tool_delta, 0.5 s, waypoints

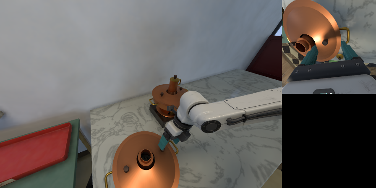R 128 436 213, -24 96 -12, 87 27 42, 78. Base. Camera 664, 0 59 80, 100 0 0

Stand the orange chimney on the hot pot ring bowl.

R500501500500500500500 B504432500
